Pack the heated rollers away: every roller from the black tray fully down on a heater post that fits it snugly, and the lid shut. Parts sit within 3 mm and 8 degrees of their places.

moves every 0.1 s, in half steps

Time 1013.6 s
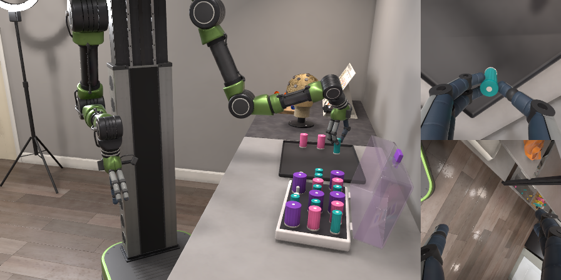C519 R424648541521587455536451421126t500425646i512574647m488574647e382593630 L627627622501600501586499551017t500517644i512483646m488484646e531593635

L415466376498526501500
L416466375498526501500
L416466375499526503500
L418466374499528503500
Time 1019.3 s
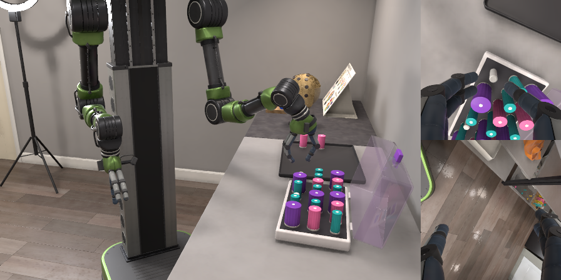C519 R424648541521587455536451421126t500425646i512574647m488574647e382593630 L577622567497600499600503507039t500529645i512472647m488472646e511597627

L539506648502472499500
L539506648502472499500
L539508648502470499500
L541510647502470499500
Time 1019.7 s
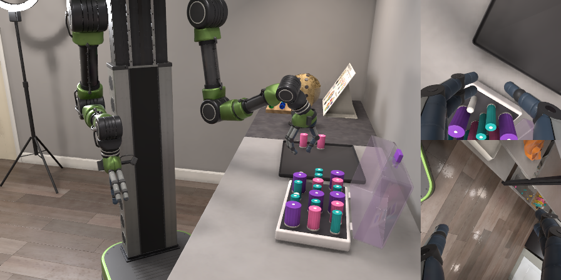C519 R424648541521587455536451421126t500425646i512574647m488574647e382593630 L583623587498600499598503521039t500529645i512472647m488472646e506599637

L541510647502470499500
L541510647503470498500
L539510648503470498500
L539510648502470499500
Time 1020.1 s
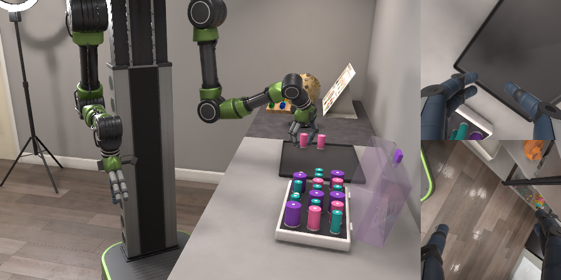C519 R424648541521587455536451421126t500425646i512574647m488574647e382593630 L590625611498600499593502537039t500529645i512472647m488472646e503599641

L539510648502470499500
L539508648501470497500
L539510648503470496500
L539510648503470496500
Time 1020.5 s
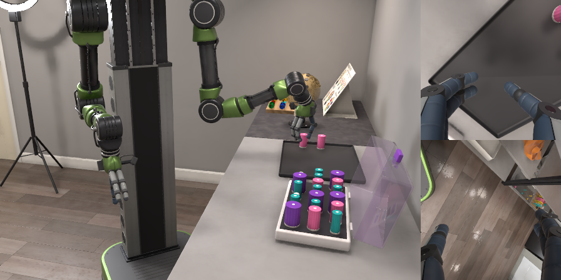C519 R424648541521587455536451421126t500425646i512574647m488574647e382593630 L596627634498600499586502552039t500529645i512472647m488472646e502599643

L540510649503472498500
L540510649502472499500
L539512648502474499500
L539514648502474499500
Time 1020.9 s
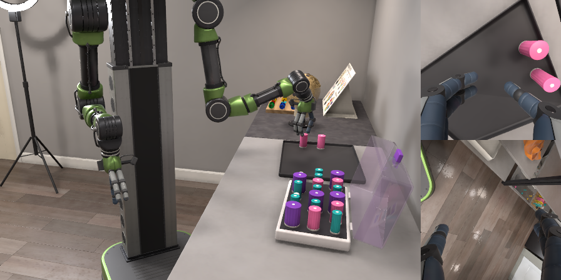C519 R424648541521587455536451421126t500425646i512574647m488574647e382593630 L602629657499600499577501564039t500529645i512472647m488472646e508599645

L537516640503478498500
L534516626503480498500
L524518592503484498500
L515518556501486497500
